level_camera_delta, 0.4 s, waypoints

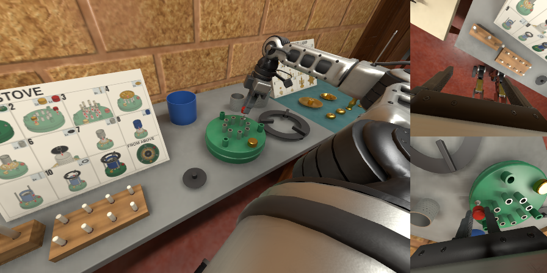R 156 309 517, -25 97 2, -8 0 -100, 27. L -399 145 12, 0 100 0, 70 0 72, 110. Base. Head -46 41. Camera 419, 0 66 75, 100 0 0

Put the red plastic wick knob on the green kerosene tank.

R500516500500500500491 L499500500 B500500500 E500500
